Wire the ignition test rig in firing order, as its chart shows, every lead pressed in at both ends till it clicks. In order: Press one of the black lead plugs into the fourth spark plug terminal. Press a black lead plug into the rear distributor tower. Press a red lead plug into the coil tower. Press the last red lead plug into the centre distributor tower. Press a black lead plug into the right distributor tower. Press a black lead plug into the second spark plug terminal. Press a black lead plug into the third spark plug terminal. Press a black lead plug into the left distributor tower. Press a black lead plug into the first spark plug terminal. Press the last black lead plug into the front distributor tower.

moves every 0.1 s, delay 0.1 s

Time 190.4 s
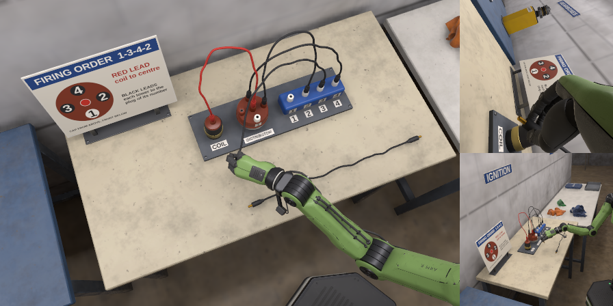C571 R506779341472569567409459504010t514534623i524559625m506559625r490543556e598774268

R505487524530498499500
R504488525529499497500m499485493
R504489527529500495500
R504489531529501493500t504528488i498486494m499486493
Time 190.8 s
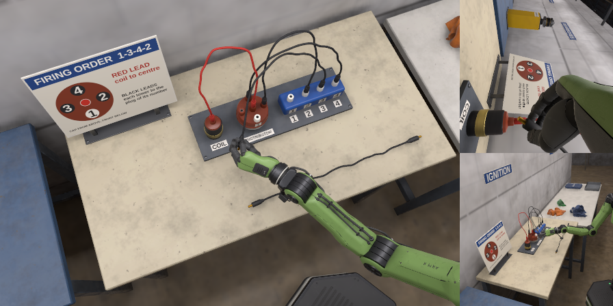C571 R508773351471536589408464485009t513535623i523559625m506559625r490543556e601775270

R504492535529502490500
R503494538526503489500
R501497540520504488500
R499500539514504488500
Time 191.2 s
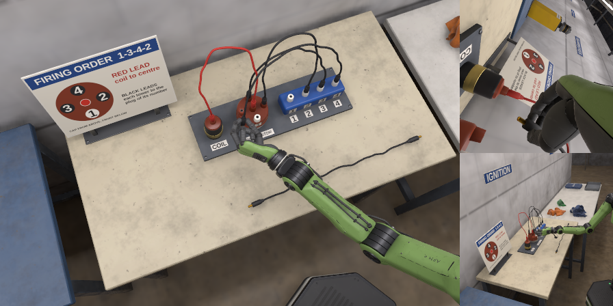C571 R510768366477504597404485478009t514534623i524559625m507559625r490543556e601772277

R498504533506503489500
R498505523501502492500
R499502511499501496500t505527488
hold
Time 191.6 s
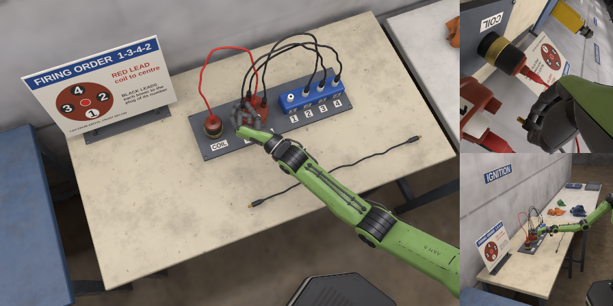C571 R509769379481498598402500481009t514534623i524559625m507559625r490543556e596763287

hold
R500500500t505529487
hold
R500500500
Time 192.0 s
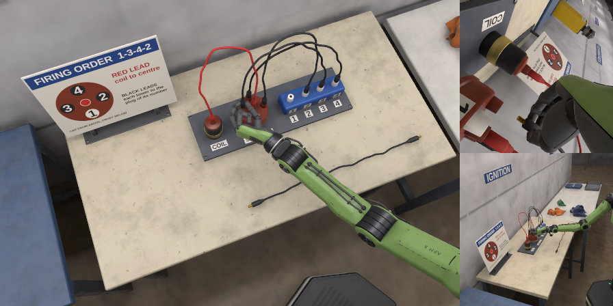C571 R509770379482499598402500482009t515534623i524559625m507559625r490543556e596763287

hold
R499504501501500499500
R499511502502500498500
R498514502
R499513501
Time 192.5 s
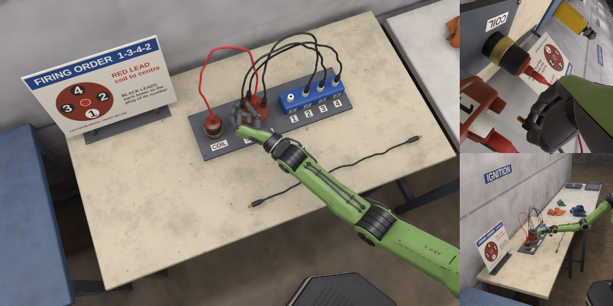C571 R509771379482498598402501482009t515534623i524559625m507559625r490543556e595762288

R500509500
R500508500
R500506500
R500506500
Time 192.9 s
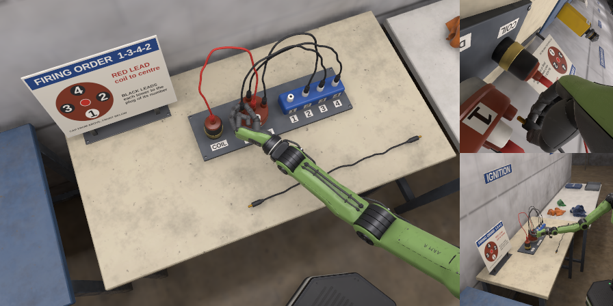C571 R509776380482498598402502482009t515534623i524559625m507559625r490543556e595761288

R500505500
R500503500
R500503499
hold
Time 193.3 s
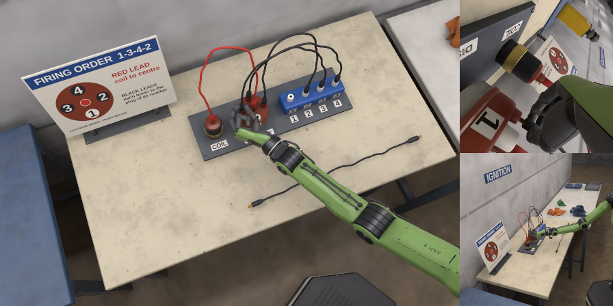C571 R509778380482497598402502482009t515534623i524559625m507559625r490543556e594760289

hold
hold
R501505500499500505500t506533484i497483493m498484492
R501508501498500510500t506536481i496481491m498482490
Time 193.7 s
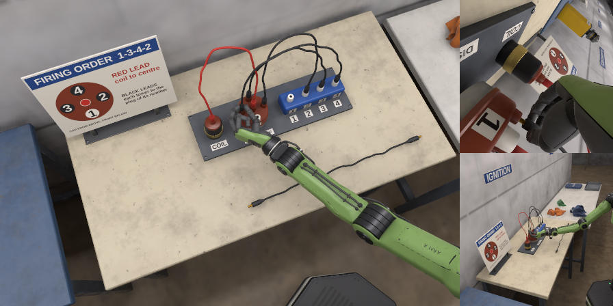C571 R509778380482497598402502482009t515534623i524559625m507559625r490543556e594760289

R501512501498500508500t507538480i496480491m499480490
R501514500
R500515500
R500519500t510539480
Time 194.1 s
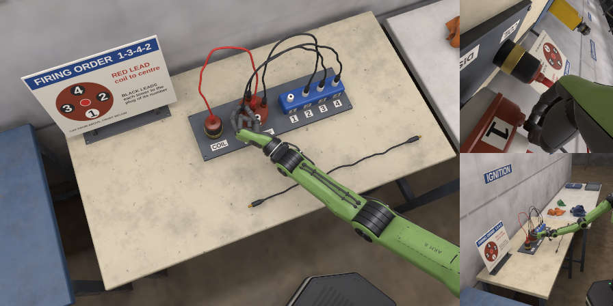C571 R509779380482496598402491481009t512534623i522558625m503558625r490543556e592758290

R501521500
R501522500
R501519501
Rt510538480
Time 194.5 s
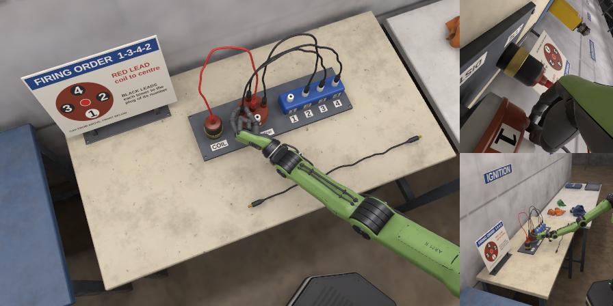C571 R509782379482495598402491481009t510535623i522558625m503559625r490543556e589753292

hold
hold
R501508500498500499500t506521493i499490497m502489495
R500500499499500499500t501500500i500500501m500499500
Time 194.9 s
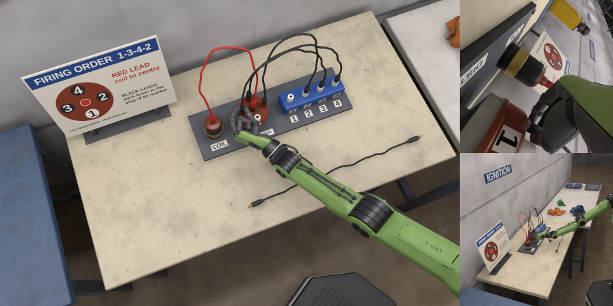C571 R509782379482495598402491481008t509535623i522558625m502559625r490543556e588751293

R500499499500500500500t500499500i500502500m500501500
R501498498t500498500i500503500m499503500
R502496493503499503500t500498499i500504499m499504499
R504494486504498506500t502495500i500506500m500505500r500499502
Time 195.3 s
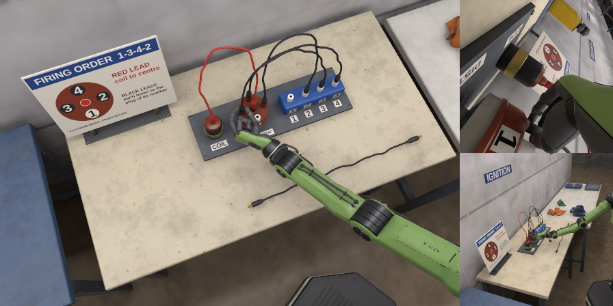C571 R509782379481495598402491481014t509532624i522560625m502561626r490543556e592757290

R509491478504497510500t504495500i501504500m502503500r500499505
R516488473502497512500t504497501m503502500r500499505
R524488473496496512500t503499501i501501500m503501500r500499506
R530488476490496511500t502500501r500499505
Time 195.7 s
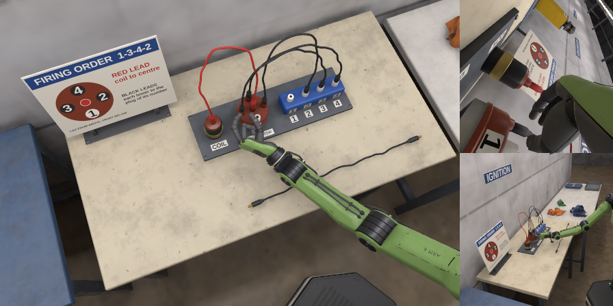C571 R512778371479489597405480477023t512527624i523565625m504566625r490541560e599767283

R535489480485496510500m501500500r500499504
R540491483479496507500t501501500m501500500
R543493487473498504500r500500501
R543495492470501501500r500500501
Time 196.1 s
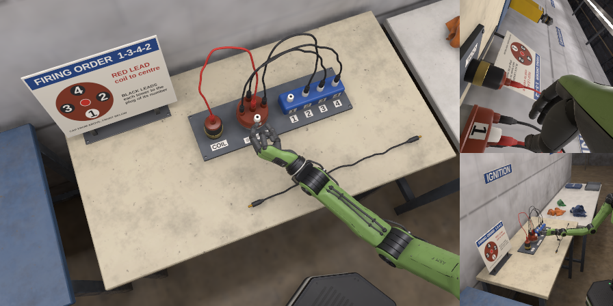C571 R526775362474506596410463478024t514527625i524566625m506566625r490540565e616779275

R540497496470504499500
R537500499471508498500
R535502501472511498500
R534503502472514499500
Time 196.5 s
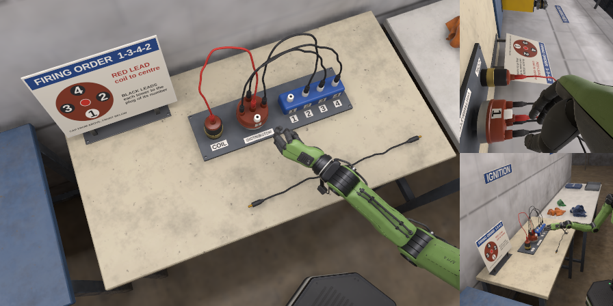C571 R542775359479545587409458500023t515528624i524566625m506566625r490540566e632781276

R533505503474516499500
R532506504475518499500
R531507504476520500500
R530507504478521501500
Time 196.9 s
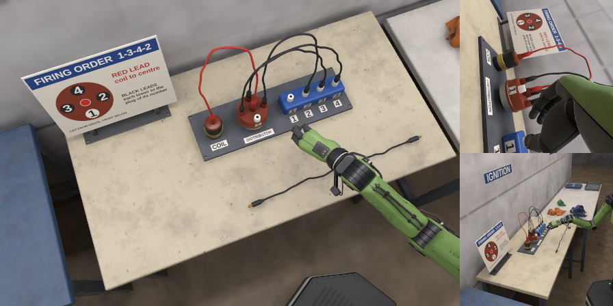C571 R557778359496574567413465534023t515528624i524566625m506566625r490540566e637778283

R529508504480522501500
R527508504482521501500
R524508504485520501500
R522508504488518501500
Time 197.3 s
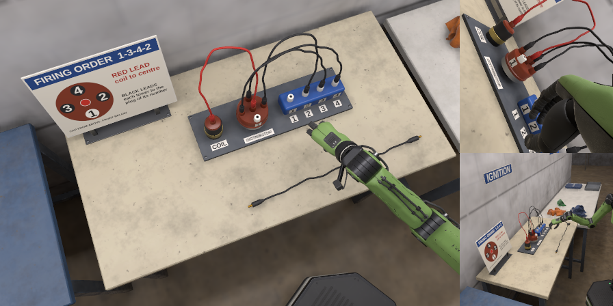C571 R569782359510590541429477566023t515528624i524566625m506566625r490540566e638775289

R518507503491514501500
R510504501495508500500
hold
hold
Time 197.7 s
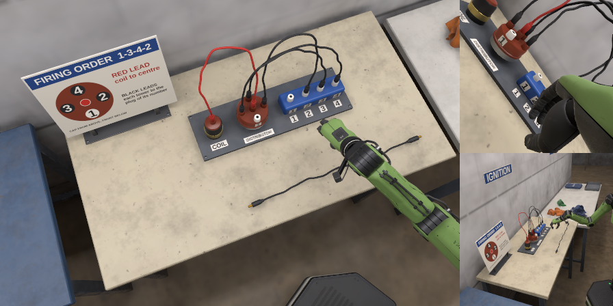C571 R576785359515595527444486582023t515528624i524566625m506566625r490540566e639773291

hold
B500500502
B500500510
B500500525
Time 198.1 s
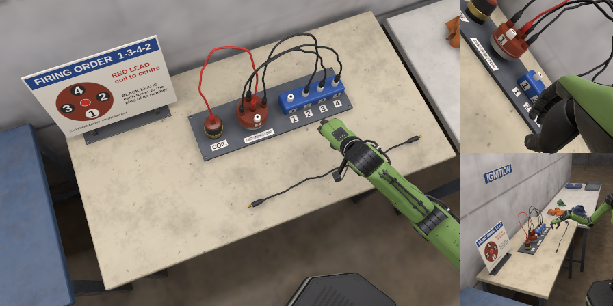C571 R576785359516595526444487582023t515528624i524566625m506566625r490540566e639773291

B500500541
R498500499 B500500555
B500500566
R498499500 B500500573
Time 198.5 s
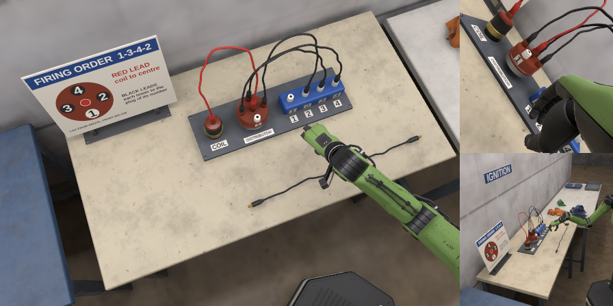C571 R560785353513595528436486576023t515528624i524566625m506566625r490540566e629773292

R499499500 B500500577
B500500577
B500500575
B500500570
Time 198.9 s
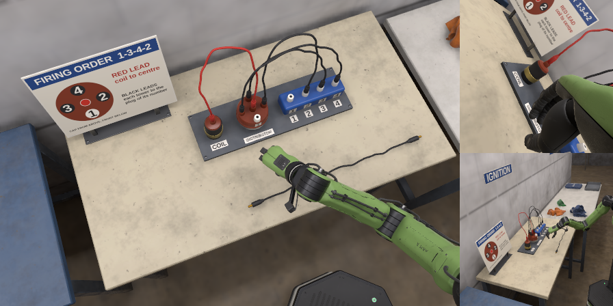C571 R528785336507595530421487560023t515528624i524566625m506566625r490540566e609773291

B500500560
B500500549
R501500500 B500500535
B500500519
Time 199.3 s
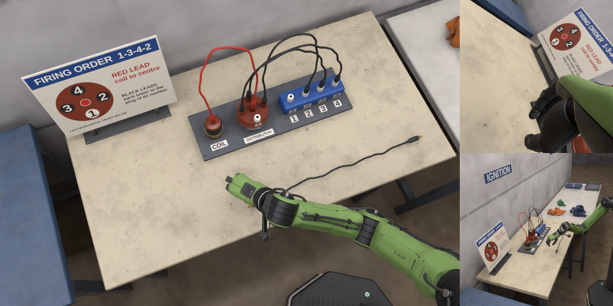C571 R506785317501595531412487545023t515528624i524566625m506566625r490540566e593773287

R501500501
R501500501
hold
hold
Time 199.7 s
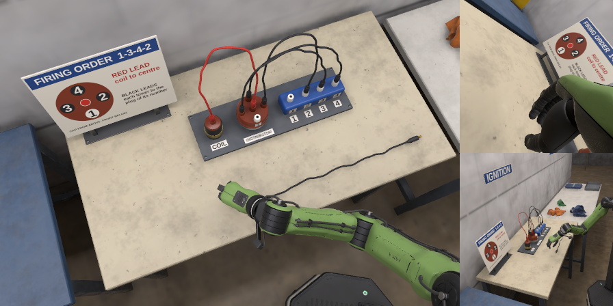C571 R502785313500595531410487542023t515528624i524566625m506566625r490540566e591773286

hold
R505500501499503500500
R511499502497507501500
R516499503496510502500
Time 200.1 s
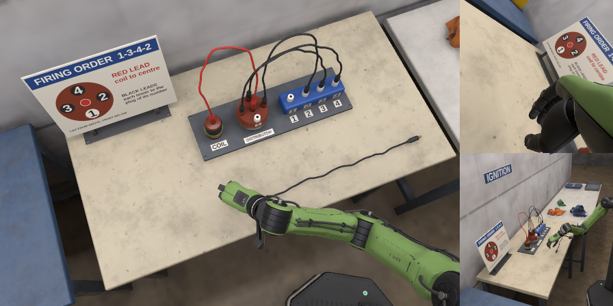C571 R503785313501595530411487544023t515528624i524566625m506566625r490540566e591773286

R518499503496511502500
R519499504496512502500
R521500504495514502500
R524501505495516501500
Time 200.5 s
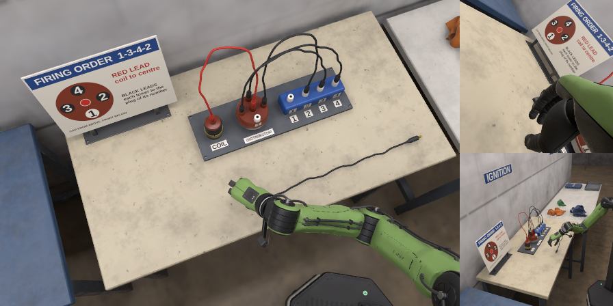C571 R510785314502597525419487557023t515528624i524566625m506566625r490540566e596773290

R525502505495517501500
R525503505495517502500
R525504504496517502500
R523506505496516501500
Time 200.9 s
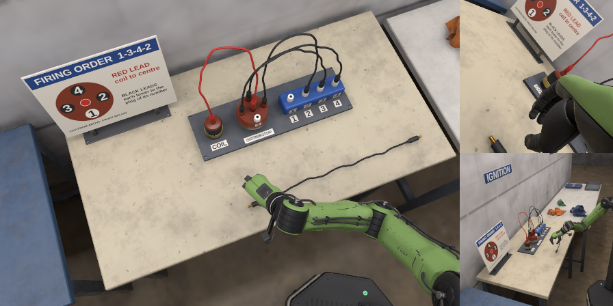C571 R520786316504599517435490575023t515528624i524566625m506566625r490540566e602771293

R521509504496515500500
R517512504496514499500
R514515503496512499500
R510518502496509498500
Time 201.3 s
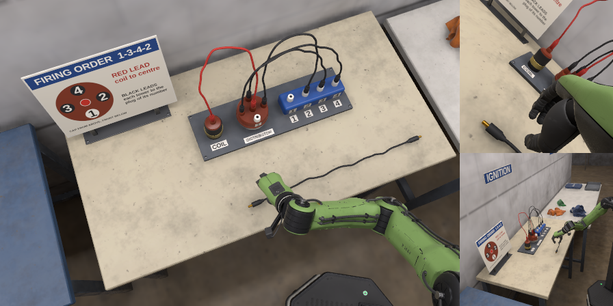C571 R529789317506599510453494588023t515528624i524566625m506566625r490540566e607770295

R506518501497506498500
R503512500498503498500
hold
R500500500
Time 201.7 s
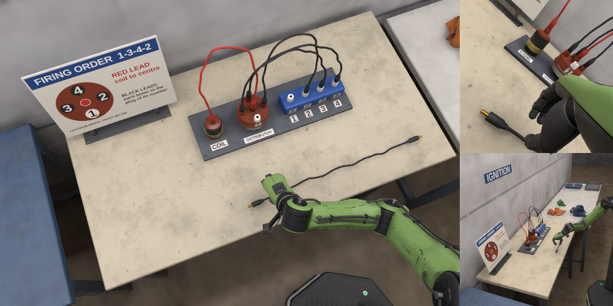C571 R532796317509599505462499592023t515528624i524566625m506566625r490540566e608771294

R500500500500500500500
R499500500
R492502497498500502500
R484505493497500505500
R478510490495499507500
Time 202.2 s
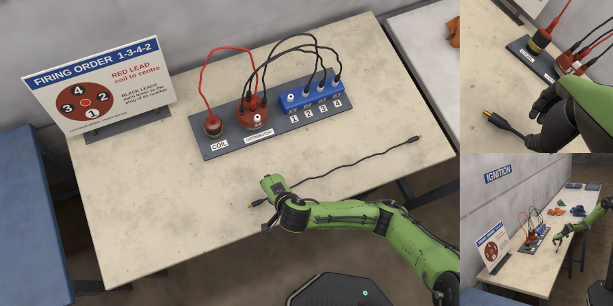C571 R530797317507600503462500592023t515528624i524566625m506566625r490540566e607772294

R478514490495499507500
R484519492496499506500
R491521495497499505500
R496519497498499504500
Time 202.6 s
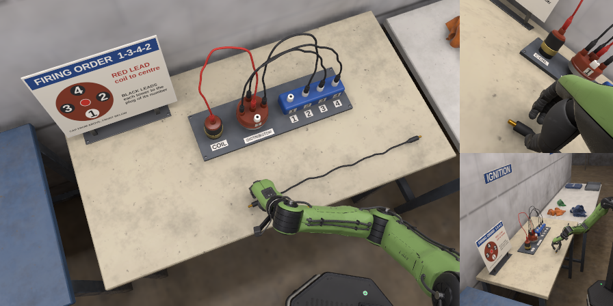C571 R522803313499600497461502592023t515528624i524566625m506566625r490540566e604775289

R499514499
R500508500
hold
hold
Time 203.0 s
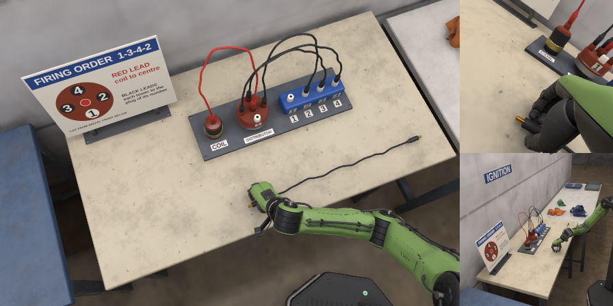C571 R521807313495600496460502592023t515528624i524566625m506565625r490540566e606776287

Rt500504500i500497500m500497501
Rt500505500i500496500
Rt500505500i500496500m500496501
Rt500505500i500496500m500496500
Rt500504500i500496500m500496500
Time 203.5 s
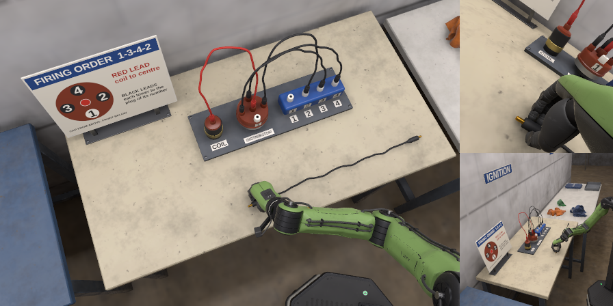C571 R521807313495600496460501591015t515532624i524562625m506563625r490540566e606776287

Rt501500500i500501500m500496500
Rt502515495i499494498m500494498r500500499
Rt504529487i498486494m499488494r500500497
Rt505538480i497481492m499484491
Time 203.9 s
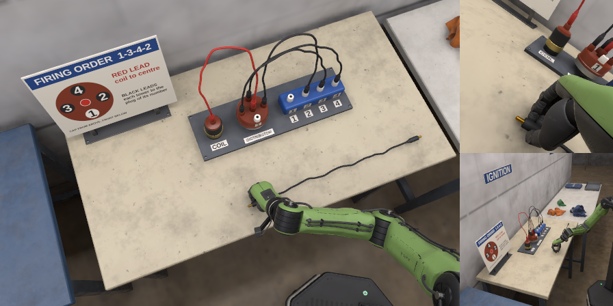C571 R521807313495600496460501592012t515533625i524561625m507561625r490540566e606776287

Rt505538480i497481492m499483491r500500497
R501503499i496480492r500500497
Rm497482491r500500497
Rt504536481i496482492m496483492r500500497
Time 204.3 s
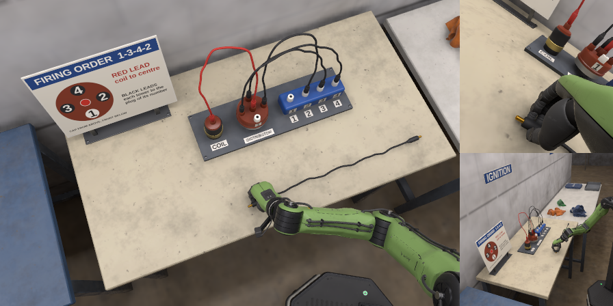C571 R521807313495600496460502592009t515536624i524560625m509560624r490540562e606776287

R501501500500500500500t504533484i498483493m498485493r500501497
R500491499502496501500t505532484
R498480498505492502500t505531485r500501498
R494472496508486503500i497484494m500485493r500501498
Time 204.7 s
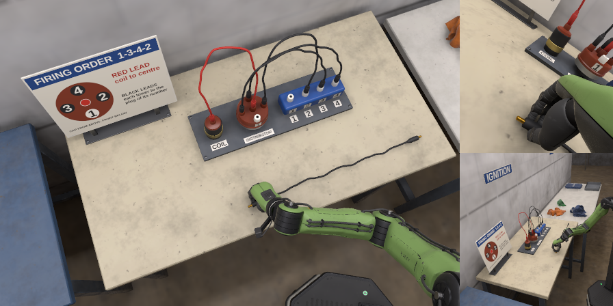C571 R521807313495600497458501591009t514536624i524560625m506561625r490541558e606776288

R492473495511481503500t504530486i496485494m499486493
R490476493512478502500t504529487r500501499
R489479493513477501500t504528488m499486494
R488482492515476500500i498485494m500487494
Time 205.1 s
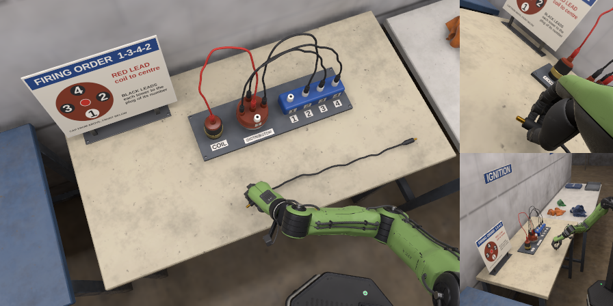C571 R518796311490599509438487577010t514536624i523560625m505561624r490542556e609774290

R488485492516476499500t504529487
R488487492516477499500
R489489492517478499500
R489490492518478500500
